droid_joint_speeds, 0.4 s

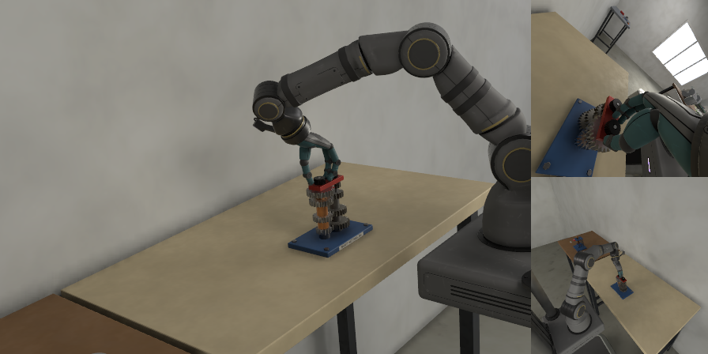R joints -28 30 -2 81 -24 97 140, 448 107 152, 0 0 -100, -35 -94 0, 30, tips 12 18 105, 20 60 105, 5 60 105. Torso joints 541. Base. Camera -443 1202 624, 66 -69 -31, -74 -66 -11

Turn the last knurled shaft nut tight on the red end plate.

[0.00, 0.00, 0.00, 0.00, 0.00, 0.00, 0.00, 0.76, 0.001, 0.015, 0.000, 0.000, -0.010, 0.000, 0.000, -0.013, 0.000, 0.000, 0.000, 0.000, 0.000]
